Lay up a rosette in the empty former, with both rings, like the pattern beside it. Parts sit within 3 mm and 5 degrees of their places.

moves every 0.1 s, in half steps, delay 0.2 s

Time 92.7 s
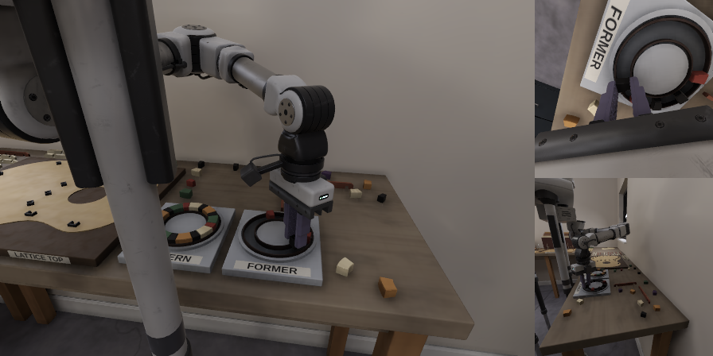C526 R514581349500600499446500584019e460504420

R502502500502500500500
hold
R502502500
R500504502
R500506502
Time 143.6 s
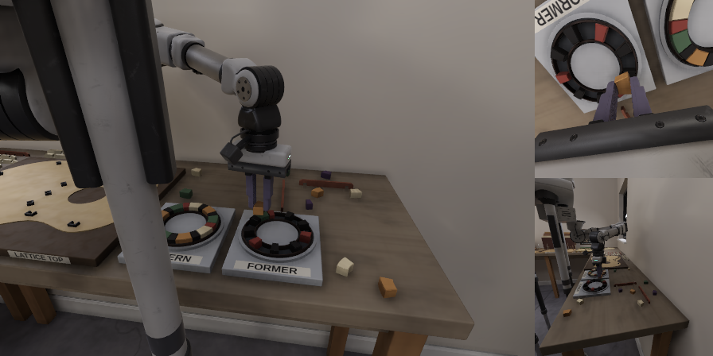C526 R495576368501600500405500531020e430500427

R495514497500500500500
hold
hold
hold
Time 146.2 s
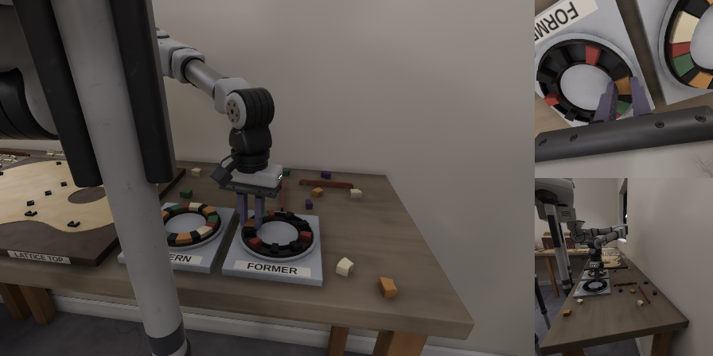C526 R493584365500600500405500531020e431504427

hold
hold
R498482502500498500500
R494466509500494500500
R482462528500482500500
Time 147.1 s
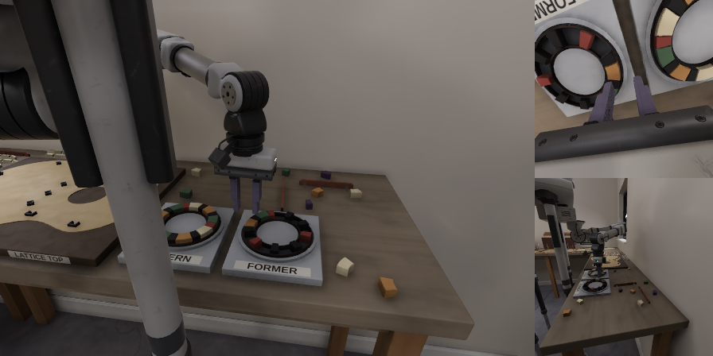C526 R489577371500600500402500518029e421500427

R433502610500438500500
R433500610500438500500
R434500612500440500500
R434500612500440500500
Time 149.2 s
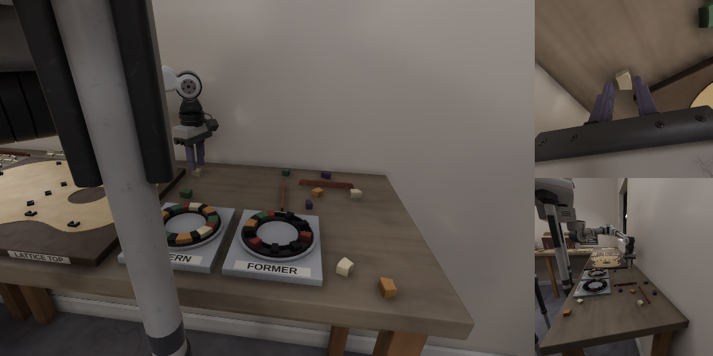C526 R449585437500600500456500410029e367502408

R500506500
R498502500
hold
hold
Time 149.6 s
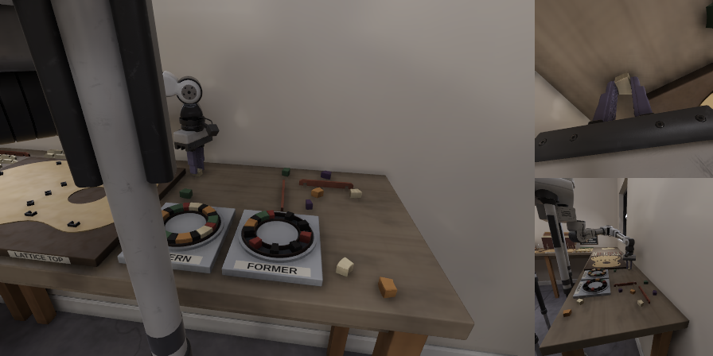C526 R449588437500600500456500410021e368504408

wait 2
R502484498
R505464495
R517444482500506500500e503476497
R529438463500512500500e508476500
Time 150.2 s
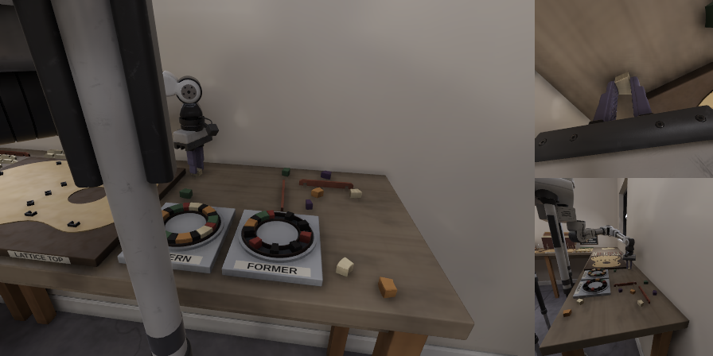C526 R449587437500600500456500410020e367503408

R544458439500518502500e523478511
R559482422500524502500
R566496408500526500500
R567500400500526498500
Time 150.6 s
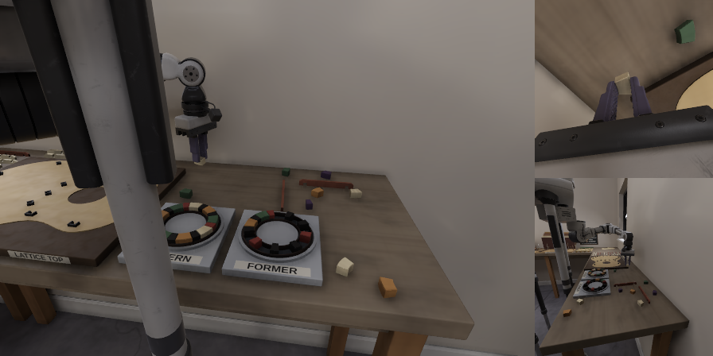C526 R455576430499600501449500414020e370498409

R563500395498528498500
R561500393498528500500
R561502391500528500500
R558502388500528500500
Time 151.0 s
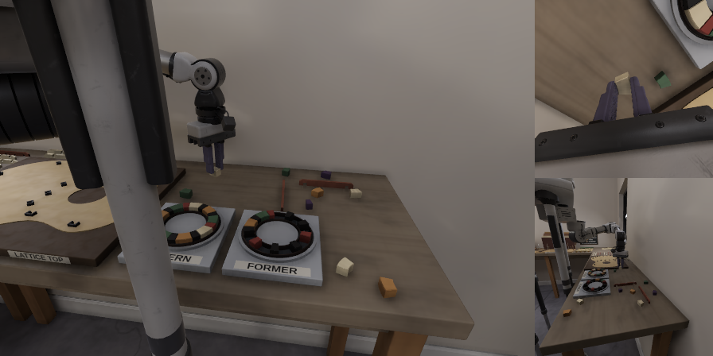C526 R469575409500600501433500426020e381497416

R555500382498526500500
R550500381498526500500
R548500381500528498500
R545500384500526498500
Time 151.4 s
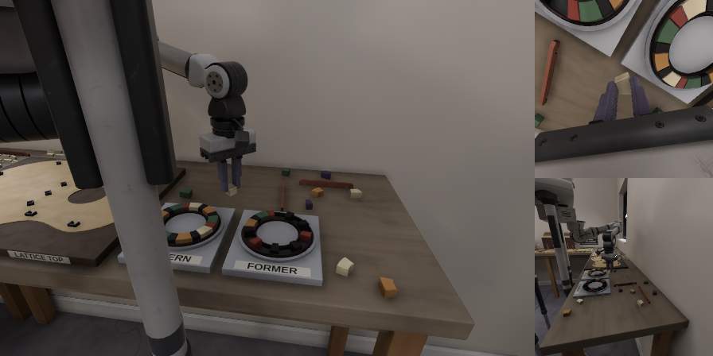C526 R481576385499600501420500441020e404496424

R534502401498522500500
R525506425498518500500
R513512456
R506518480498504500500
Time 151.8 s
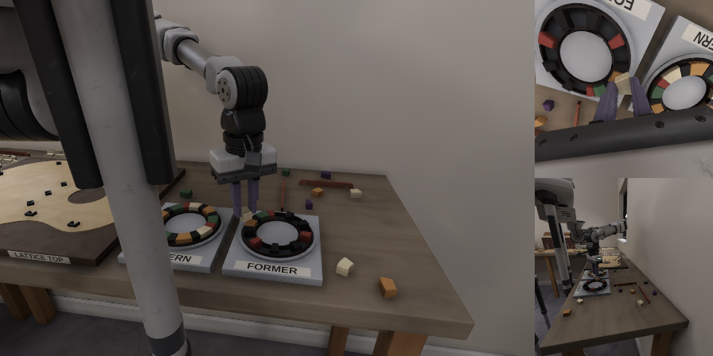C526 R491576361500600501410500457020e432496426

hold
R500504500
hold
hold
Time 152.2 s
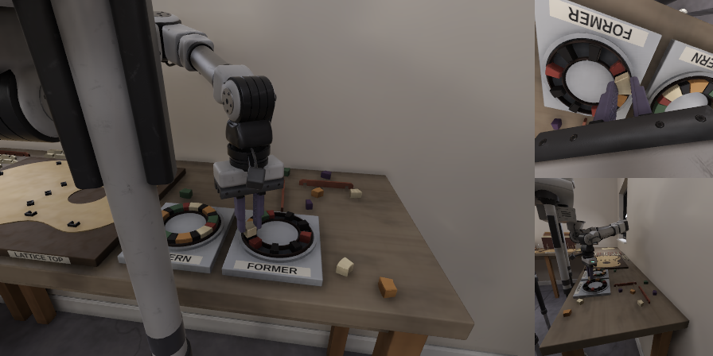C526 R493578355499600500408500461020e440498425

R500502500
R500504500500500498500
R502506500
R500508500
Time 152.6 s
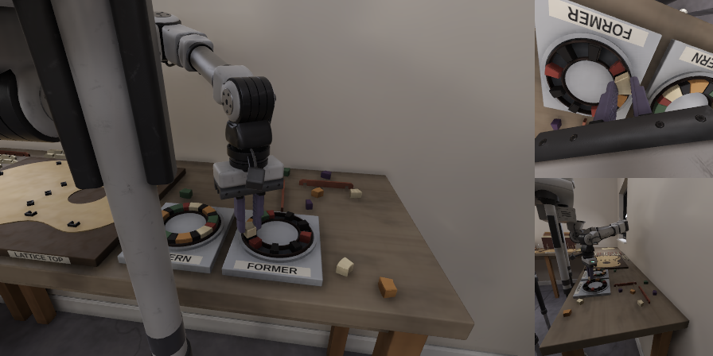C526 R493579355500600500408500461020e440498425

R502508502
R504508501
R504506501
R502506502
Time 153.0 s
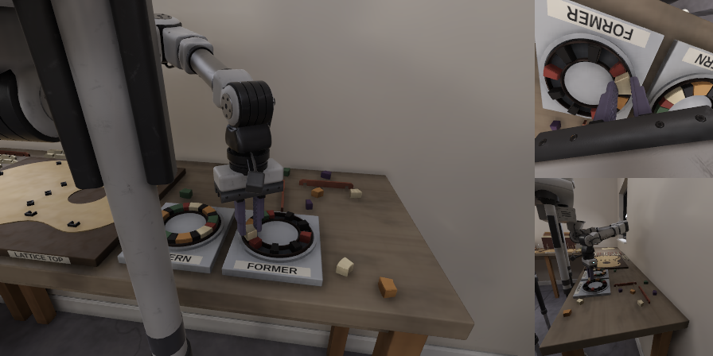C526 R493580355500600500408500461020e440499425

R500506502
R500506500
R500506500e504510499
R500506500e504508499
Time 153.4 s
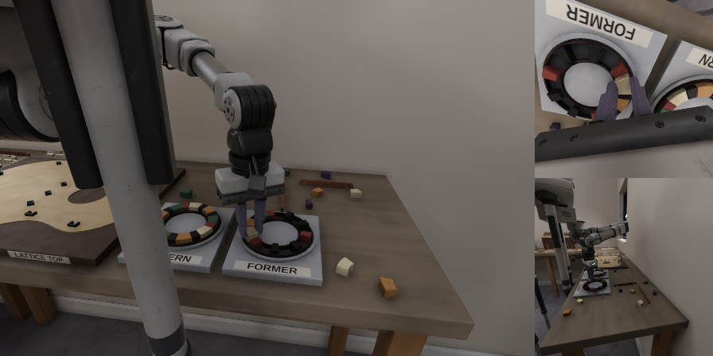C526 R493582356500600500408500461020e441499425

R500506500e500506502
R500508500
R500508500
R500506500
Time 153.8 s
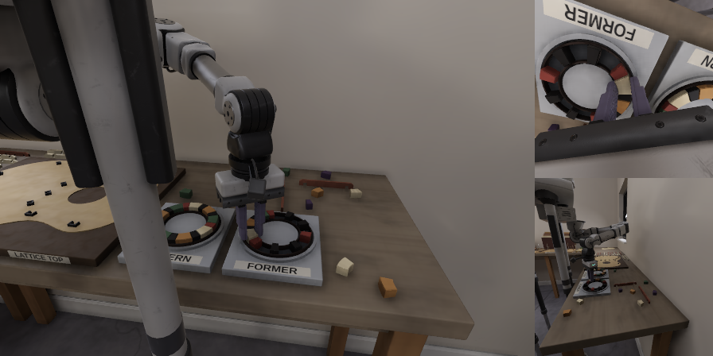C526 R493583355500600500408500461020e441501425

R500504500
hold
hold
R500502500500500500510
R500502500500500500509
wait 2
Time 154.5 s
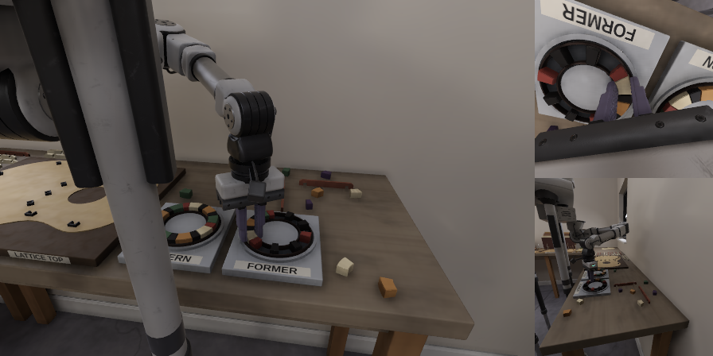C526 R493584355500600500408500461020e441502425

hold
R500500500
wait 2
R499482504500498500500
R496466511500496500500
R489462533502488500500
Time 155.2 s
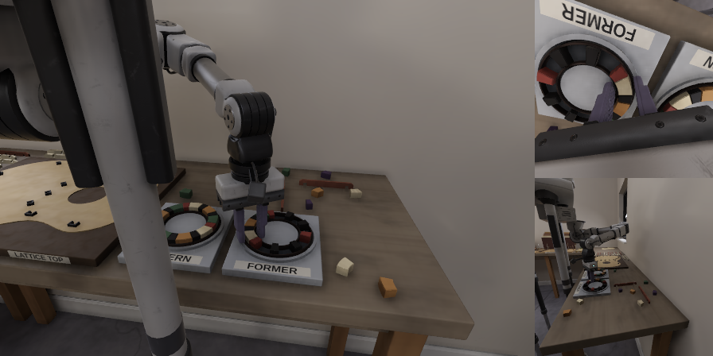C526 R493584355500600500408500461029e441502425

R479468556500478500500
R464482581500468500500
R451494598500460500500
R438500603500456500500
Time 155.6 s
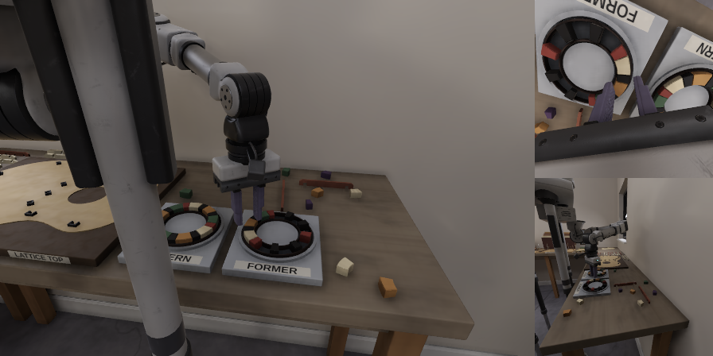C526 R491577362501600500412501453029e431497426

R431500599500456500500
R421500592500458502500
R414500586500458502500
R406502577502458502500
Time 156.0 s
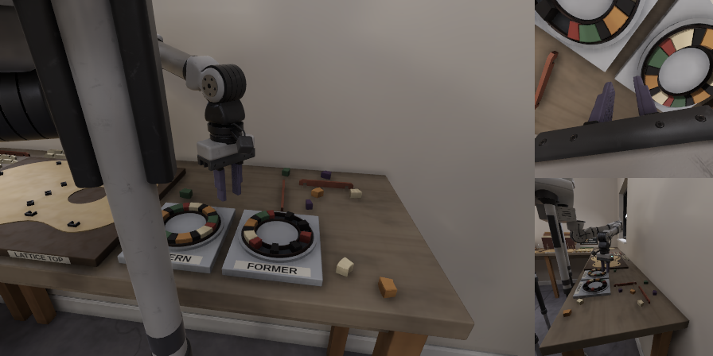C526 R476576385501600500433501426029e393495421

R404504567502458500500
R417516550500464500500
R436528536500472500500
R461532520500484502500
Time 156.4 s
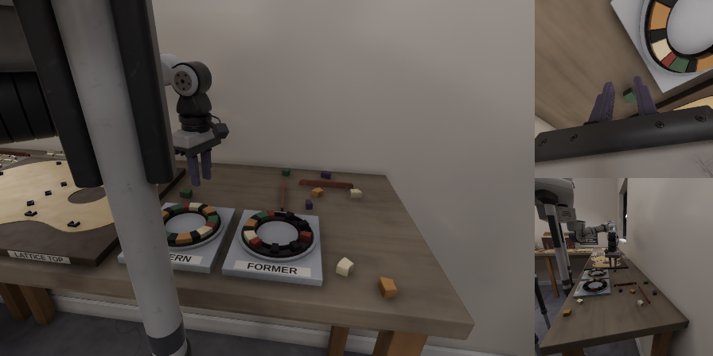C526 R459577399500600500456501410029e372495410

R484528510500494502500
R497516503
hold
hold
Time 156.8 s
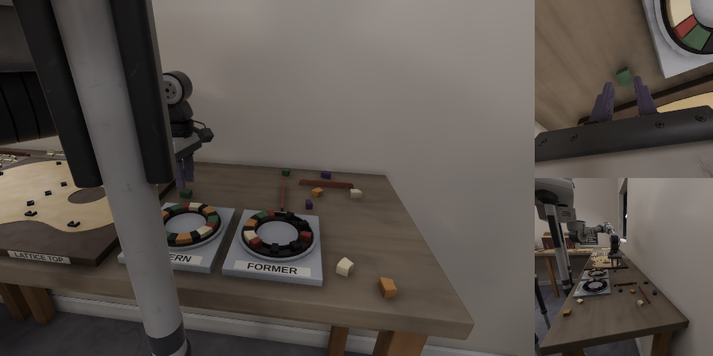C526 R450583404500600500469500405029e364497403

hold
R500500500
R500504500
R500510500
R500516498
R500522498
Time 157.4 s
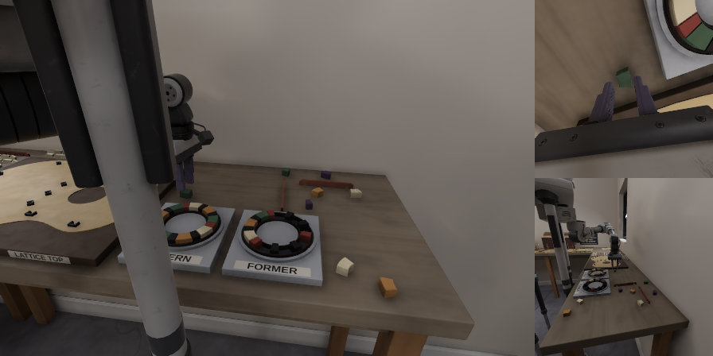C526 R449584405500600500468500405029e364497404

R500520498500500500471
R500512500
hold
R500502500
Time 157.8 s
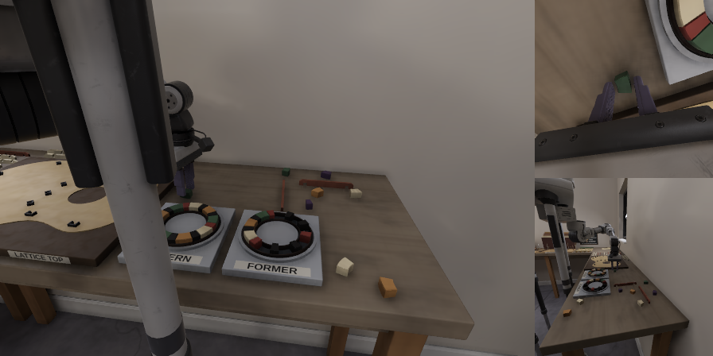C526 R449587404500600500469500405029e364500405

hold
hold
hold
hold
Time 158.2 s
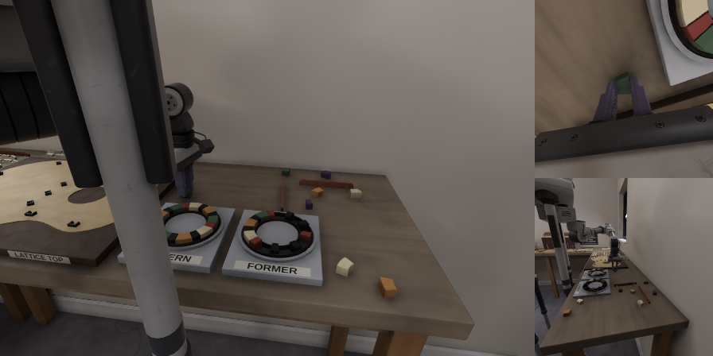C526 R449588404500600500468500405020e364500405

hold
R502484500
R507464496
R524446489500502500500
R546440476500504500500
R571458458500506500500
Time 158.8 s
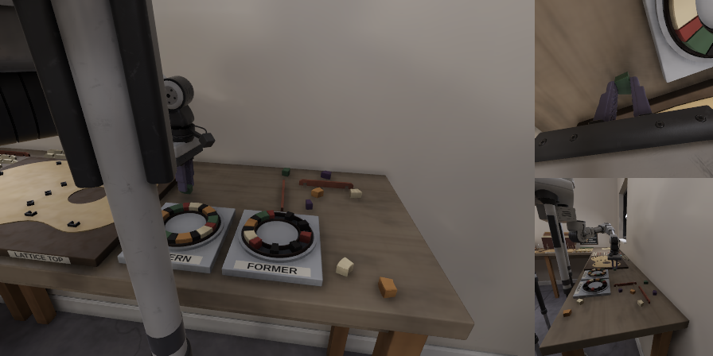C526 R451583404500600500468500405020e364498404

R590482444500506500500
R598496432500506500500
R594498425500506498500
R589500418500506498500
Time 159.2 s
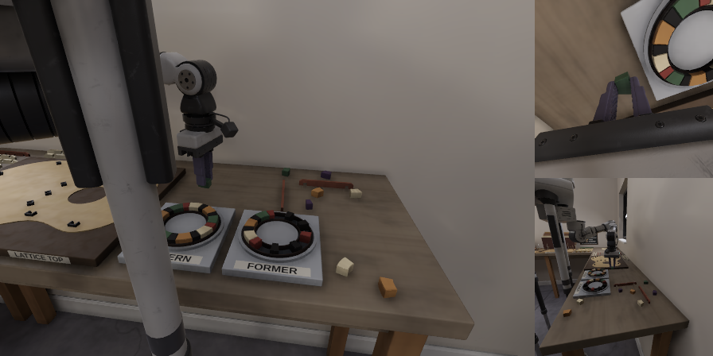C526 R467576394499600501465501406020e379493414

R581500411500506498500e640510536
R574500405500508500500
R565500402498508500500
R556500398498506498500
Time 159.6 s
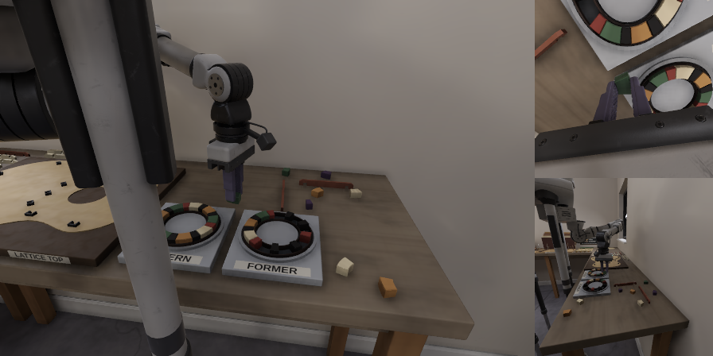C526 R485576376500600501460501408020e409494424

R548500398500506498500
R537502412500506498500
R525506433
R512512461498502500500
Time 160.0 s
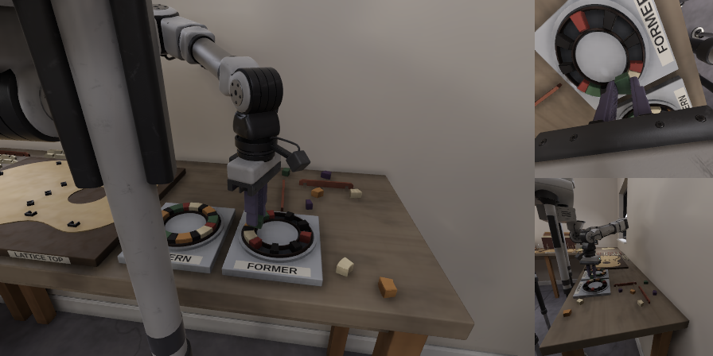C526 R497576355500600501456501410020e440494424

R504518483
R501514496
hold
R500500500
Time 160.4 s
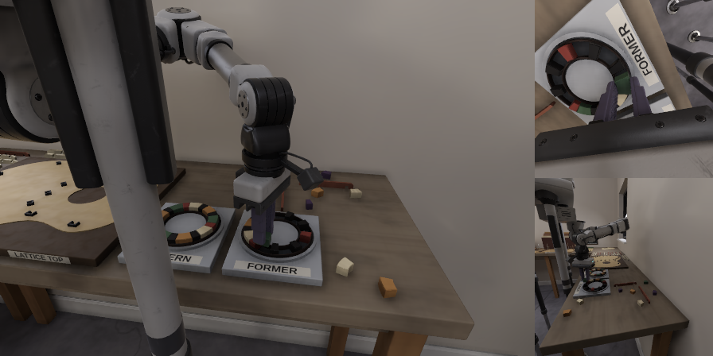C526 R499579348500600501454500411020e452496421

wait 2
R500502500500502500500
hold
R500506500
R500508502
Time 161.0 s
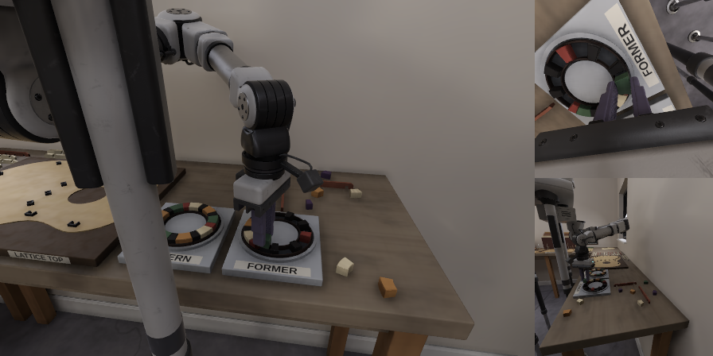C526 R499579348500600500454500411020e453496421

R500508502
R503506503
R503506503
R500506502
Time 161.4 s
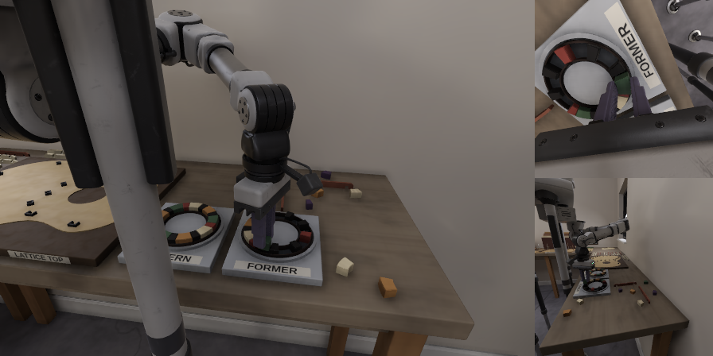C526 R499580348500600500454500411020e453497421

R500506502
R500506500
R500506500
R500506500
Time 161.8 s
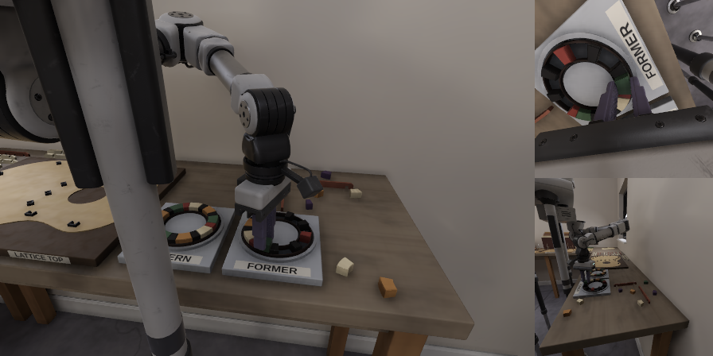C526 R500582349500600500454500411020e453498421

R500508500
R500508500
R500508500
R500506500
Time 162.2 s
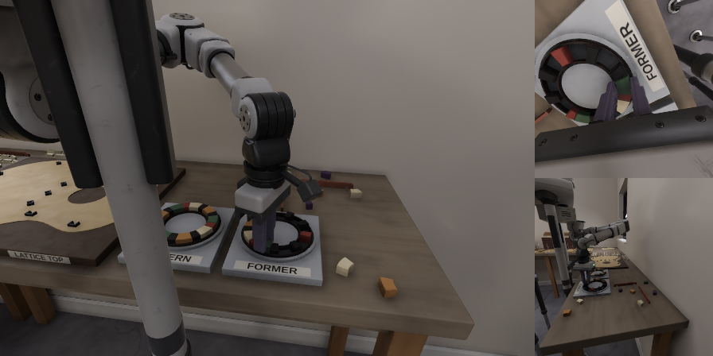C526 R499583349500600500454500411020e453499421

hold
hold
R500502500500502498510
R500502500500502500509
R500502500500500500500
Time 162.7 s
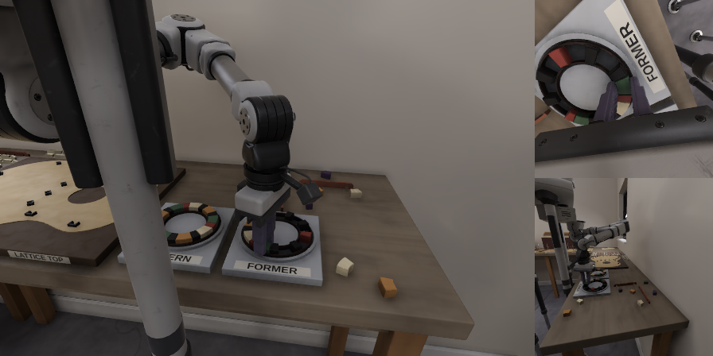C526 R499584349500600500454500411020e454499421

hold
hold
R500500500
hold
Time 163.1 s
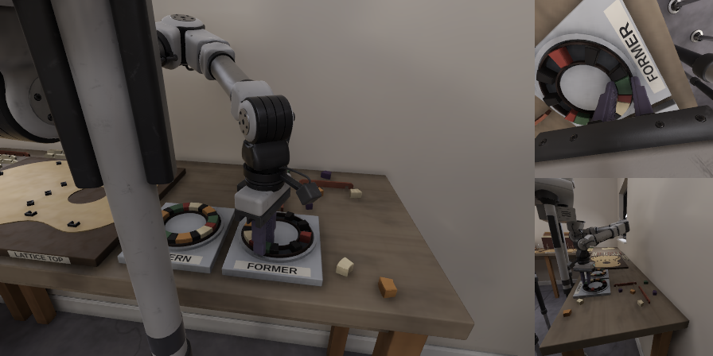C526 R500584349500600500453501412029e454499421

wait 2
R504482499500502500500
R509466496500508500500
R530462489500522500500
R553468481500536500500
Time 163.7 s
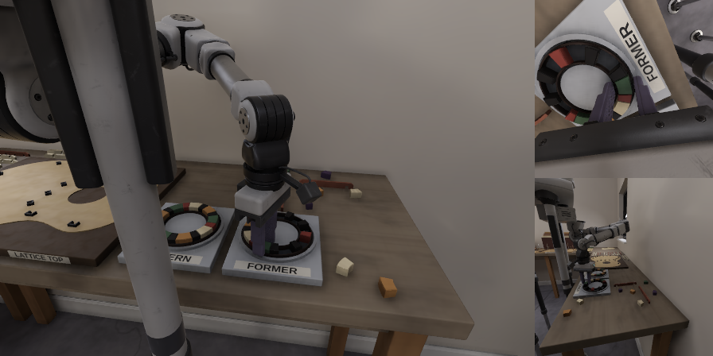C526 R500583348500600500453500412029e453499421

R578480471500554500500
R598492463500566500500
R610498458500572500500
R612500458500574500500
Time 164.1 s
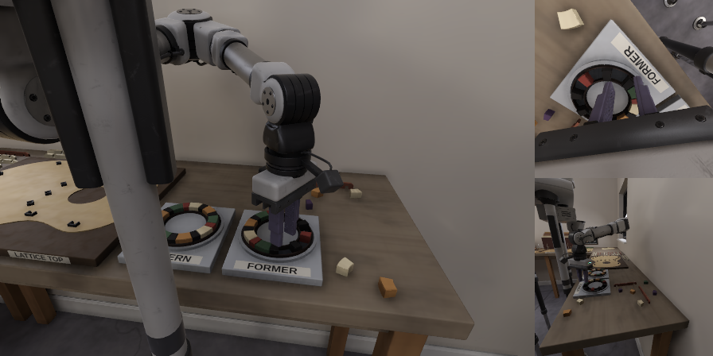C526 R510576345500600500432500427029e461497417

R610500458500574498500
R606504461500570498500
R589516469500560498500
R566530476500546498500
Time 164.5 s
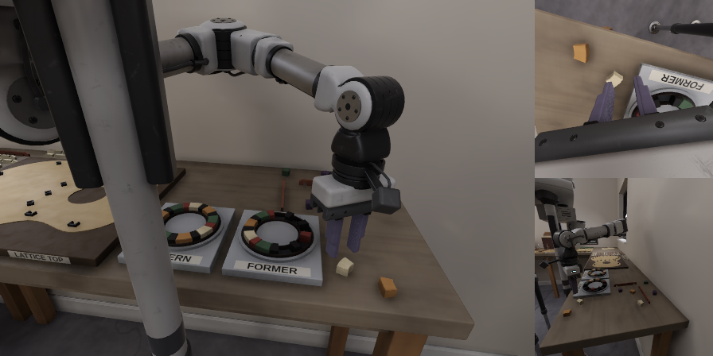C526 R534576336500600500404500472029e480502406

R538534488502528498500
R517528494502514498500
R506516499
hold
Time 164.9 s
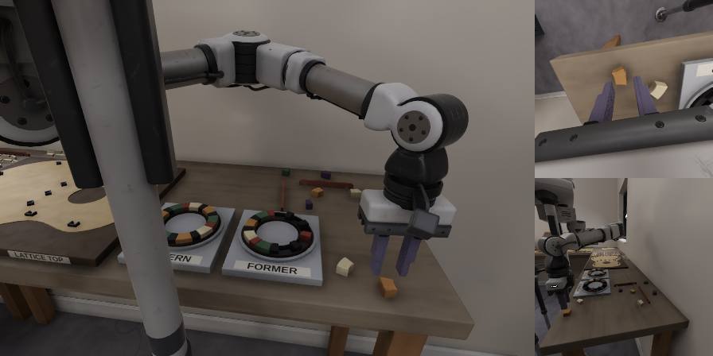C526 R549581331500600500400500507029e490507398

hold
hold
R500508502500498500500
R500516502498496500500
R500522502498496500500
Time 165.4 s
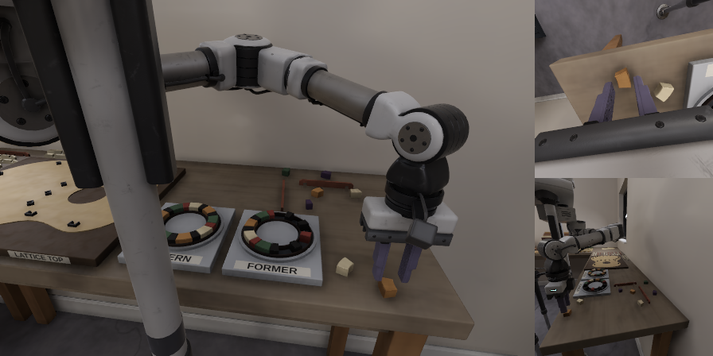C526 R549583331501600500400501509029e491508397

R502524502500496500471
R502516500
R500506500
R500502500
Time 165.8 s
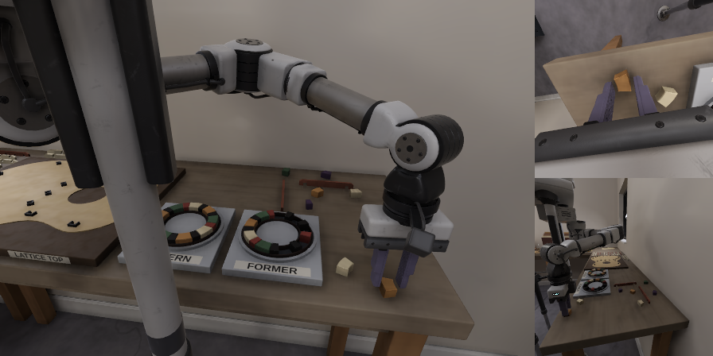C526 R550588331500600500400500506029e491511397

hold
hold
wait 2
R498484500
R496464501500494500500
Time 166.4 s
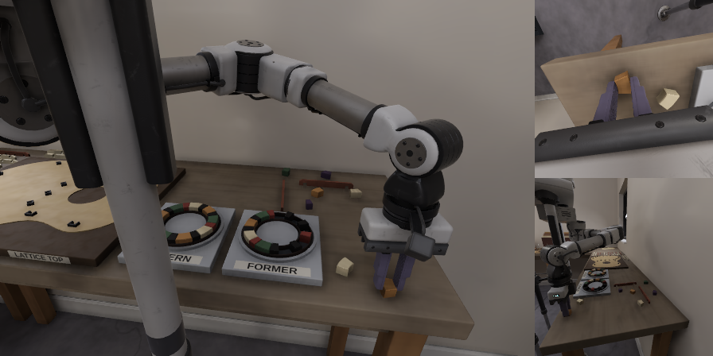C526 R550588331500600500400500506020e491511397

R485444505500478500500
R470438513500458500500
R451456519498436502500
R438482525498418502500
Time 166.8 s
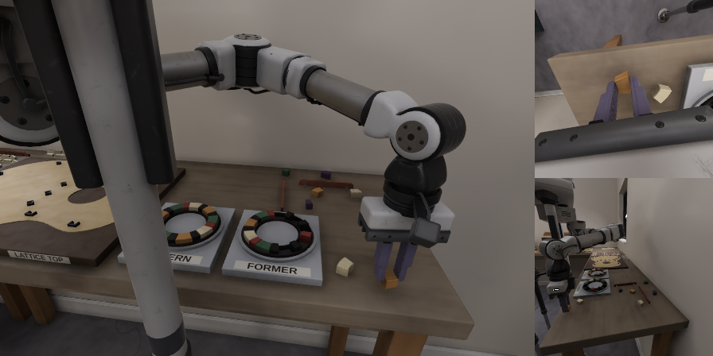C526 R548582332501600500400501499020e490507398

R429496529500406500500
R425500530500402500500
R423502531498402502500
R425502530498402502500
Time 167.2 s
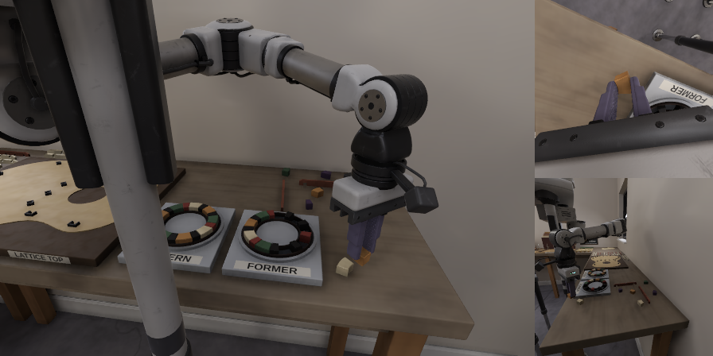C526 R536575336501600500416501445020e480500406

R427500530500402502500e444484532
R430500527500406502500e443484530
R441502523500420500500
R457506517500438500500
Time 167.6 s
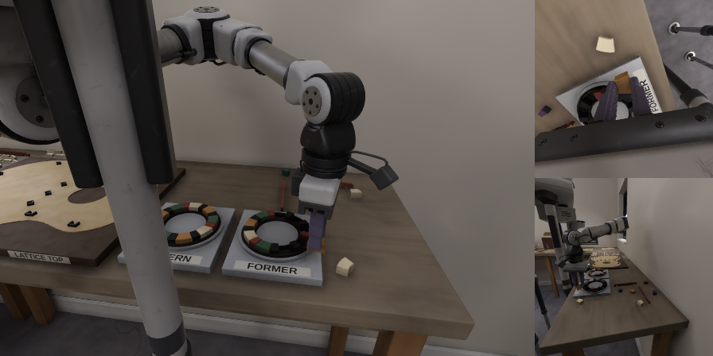C526 R520576343501600500474500404020e468496414

R476512511500462502500
R489518504500484502500
R496514501500496500500
hold
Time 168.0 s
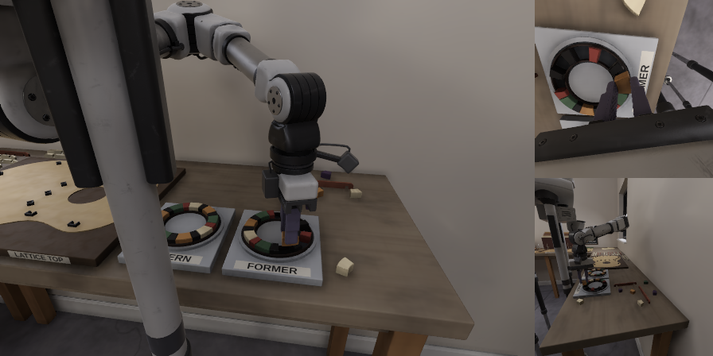C526 R510577347501600500520500402020e460493417

hold
hold
R500502500500498502500
R498504502
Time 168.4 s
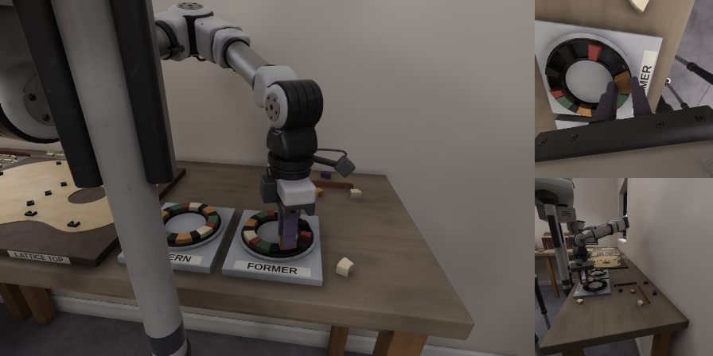C526 R509578347501600500522500402020e460494417

R498506502
R500508500
R500508500
R498506502
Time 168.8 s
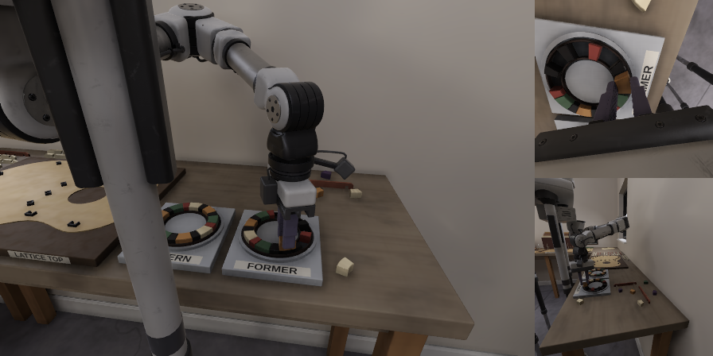C526 R509579347500600501522501403020e460494417

R499506504
R499506504
R500506502
R500506500
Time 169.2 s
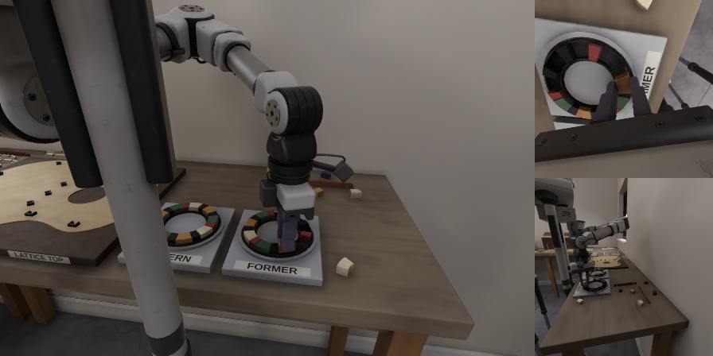C526 R509581347500600501522501403020e460495418

R500506500
R500506500
R500508500
R500508500
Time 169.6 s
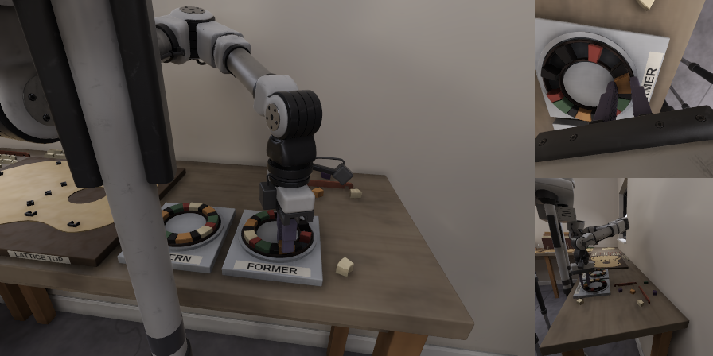C526 R509582348500600501522501403020e460496418

R500508500
R500506500500502500500
R500504500
hold
